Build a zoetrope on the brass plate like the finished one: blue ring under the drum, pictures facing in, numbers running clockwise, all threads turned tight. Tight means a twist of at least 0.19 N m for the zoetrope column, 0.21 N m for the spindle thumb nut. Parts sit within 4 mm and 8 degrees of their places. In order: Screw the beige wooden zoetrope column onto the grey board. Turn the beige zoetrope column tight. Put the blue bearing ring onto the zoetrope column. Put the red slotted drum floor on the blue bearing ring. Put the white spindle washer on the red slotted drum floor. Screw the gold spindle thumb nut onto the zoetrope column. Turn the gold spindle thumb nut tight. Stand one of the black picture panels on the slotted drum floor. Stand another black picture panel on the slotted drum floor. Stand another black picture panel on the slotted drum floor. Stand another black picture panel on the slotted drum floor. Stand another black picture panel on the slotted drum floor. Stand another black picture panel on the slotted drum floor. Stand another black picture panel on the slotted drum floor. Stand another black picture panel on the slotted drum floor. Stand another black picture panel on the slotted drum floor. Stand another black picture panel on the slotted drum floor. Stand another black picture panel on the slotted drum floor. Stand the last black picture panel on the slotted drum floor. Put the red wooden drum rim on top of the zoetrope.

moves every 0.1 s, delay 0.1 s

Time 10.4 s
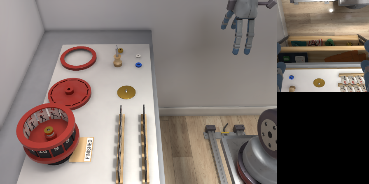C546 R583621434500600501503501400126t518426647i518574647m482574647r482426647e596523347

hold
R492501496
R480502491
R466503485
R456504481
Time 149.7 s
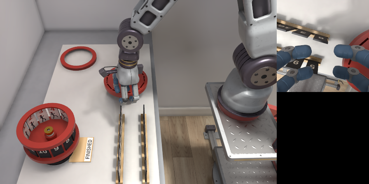C546 R488664398491599496450499586030t519477631i518523630m482523631r482477630e555531404

R500508456503451497500
R500507456503452498500
R501507459503454498500
R500506467503463499500
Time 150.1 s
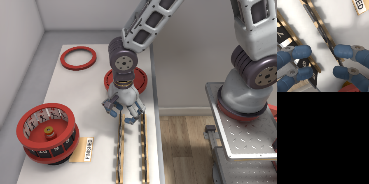C546 R489667379498600497405499531030t519477631i518523630m482523631r482477630e550534395

R500504476502474499500
R500502488501486500500
R500501496
hold
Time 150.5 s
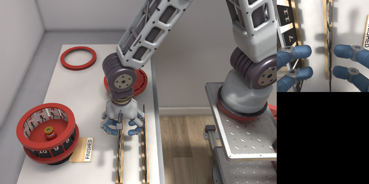C546 R489669371499600500400499498030t519477631i518523630m482523631r482477630e548535391

hold
Rt500498502i500502502m500502502r500499502
Rt500488510i500512511m500513511r500488511
Rt500472516i500531517m500531517r500469517
Rt500457513i500539514m500540514r500461514
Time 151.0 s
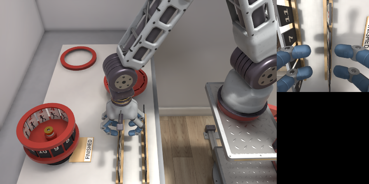C546 R489669371499600500400499498043t519470637i518530637m482530637r482470637e548535391

Ri500534506m500534506r500466506
Rt500478500i500520501m500521500r500479500
Rt500489499i500512499m500512499r500488499
hold
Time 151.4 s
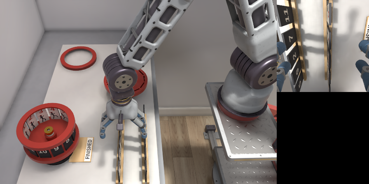C546 R489669371499600500400499498123t519430647i518569647m482569647r482431647e548535391

Rm500503499
Rt500503500i500499499m500501499r500500499
Rt500504501i500495501m500496501r500504501
Rt500522506i500485505m500490503r500509503
Rt500524506i500485504m500490503r500511503
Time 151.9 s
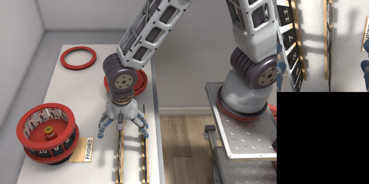C546 R489669371499600500400499498125t519429647i518570647m482572647r482428647e548535391

Rt500522505i500485504m500491502
Rt500514502i500484503m500494501r500506501
Rt500509500i500484502m500495500r500505500
Rt500506499i500484501m500495500r500505500
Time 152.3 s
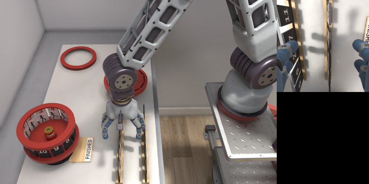C546 R489669371499600500400499498080t519455654i518552652m482562650r482439650e548535391

Rt500505499i500488500m500495500r500505500
Rt500506499i500491500m500495500r500505500
Rt500508498i500493499m500495500r500505500
Rt500508498i500494499m500495500r500505500
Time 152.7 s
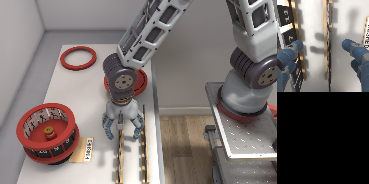C546 R489669371499600500400499498058t519463652i518537653m482555650r482445650e548535391

Rt500508496m500495499r500504499
Rt500504498i500498499m500498499r500502499
R495507500t500504498m500498499r500502499
R489516500t500505498i500499499m500497500r500502500
